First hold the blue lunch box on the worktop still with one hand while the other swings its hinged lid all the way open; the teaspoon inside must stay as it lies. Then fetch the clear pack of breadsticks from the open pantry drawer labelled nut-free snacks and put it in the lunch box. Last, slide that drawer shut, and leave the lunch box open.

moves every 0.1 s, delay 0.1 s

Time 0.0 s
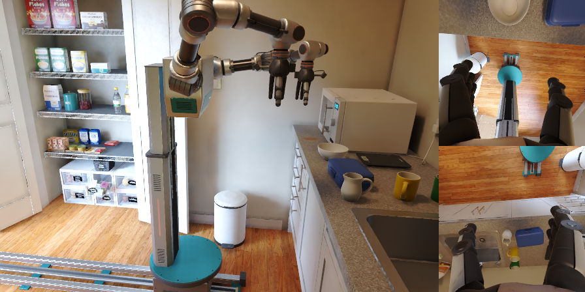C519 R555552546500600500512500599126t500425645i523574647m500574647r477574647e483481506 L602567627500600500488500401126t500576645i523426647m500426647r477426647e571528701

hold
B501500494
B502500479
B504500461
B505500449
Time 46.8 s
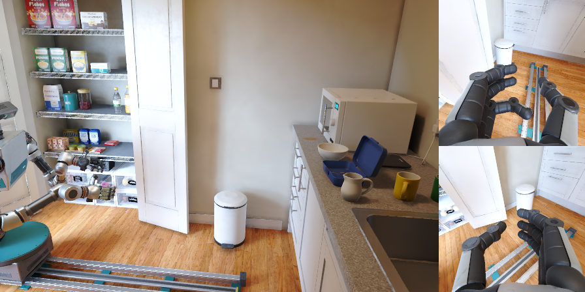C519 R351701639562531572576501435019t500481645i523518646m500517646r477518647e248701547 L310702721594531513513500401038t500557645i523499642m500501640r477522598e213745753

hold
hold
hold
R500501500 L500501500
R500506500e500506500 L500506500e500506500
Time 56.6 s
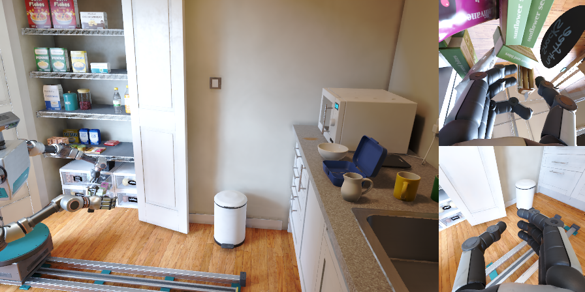C519 R351716639562531572576501435019t500481645i523518646m500517646r477518647e247716547 L220806867455587480493474404032t500551646i523499642m500501640r477522598e192711828

Lt500494500
Lt500494500
Lt500494500
Lt500494500
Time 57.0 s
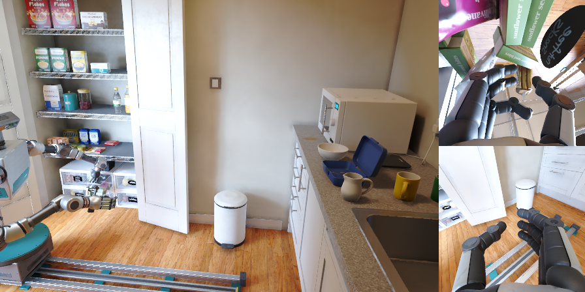C519 R351716639562531572576501435019t500481645i523518646m500517646r477518647e247716547 L220806867455587480493474404026t500545646i523499642m500501640r477522598e192711828

Lt500494500
Lt500495500
Lt500495500
Lt500495500
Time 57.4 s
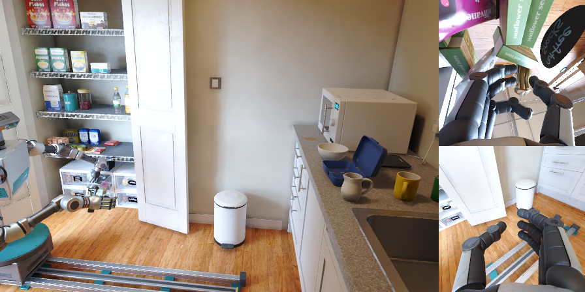C519 R351716639562531572576501435019t500481645i523518646m500517646r477518647e247716547 L220806867455587480493474404021t500540646i523499642m500501641r477522598e192711828

hold
L500501501t500496500
Lt500496500
Lt500496500
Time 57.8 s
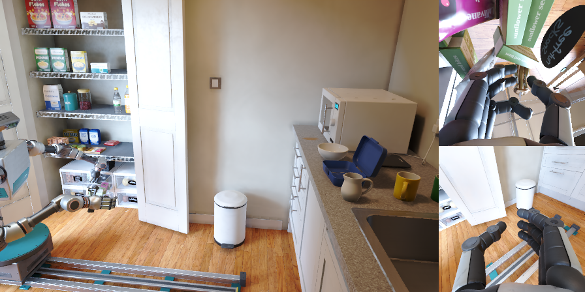C519 R351716639562531572576501435019t500481645i523518646m500517646r477518647e247716547 L220806867455587480493474404018t500536646i523499642m500501641r477522598e193712828

Lt500496500
Lt500496500
Lt500496500
Lt500496500
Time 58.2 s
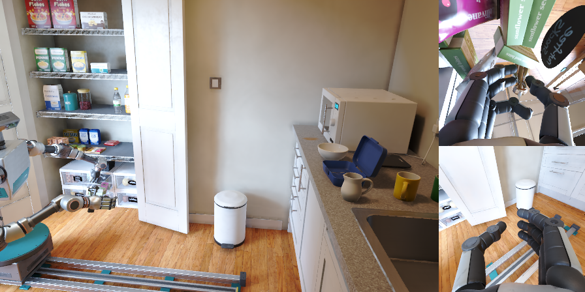C519 R351716639562531572576501435019t500481645i523518646m500517646r477518647e247716547 L220806868455587480493474404015t500533646i523499642m500500641r477522598e193712828

Lt500496500
Lt500496500
L499501500t500496499
Lt500496499
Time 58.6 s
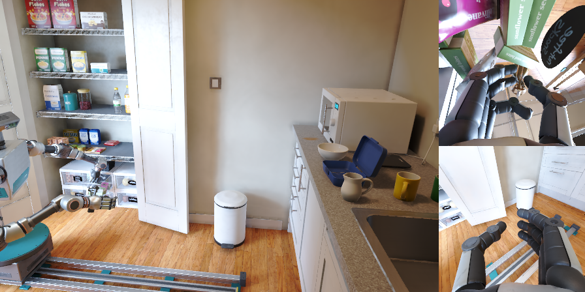C519 R351716639562531572576501435019t500481645i523518646m500517646r477518647e247716547 L220806868455587480493474404012t500530646i523499642m500500641r477522598e193712828

L500500500t500496499
hold
L500500500t500497500
Lt500497500
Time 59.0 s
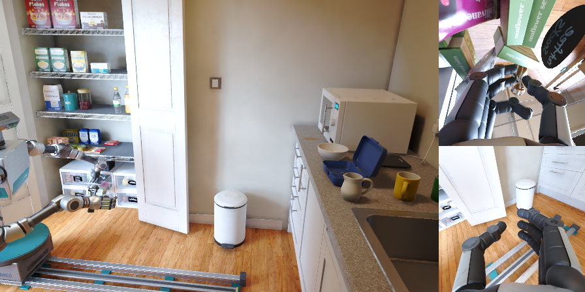C519 R351716639562531572576501435019t500481645i523518646m500517646r477518647e247716547 L220806867455587480493474404009t500527645i523499642m500500641r477522598e193712828

Lt500497500
Lt500497500
Lt500497500
Lt500497499
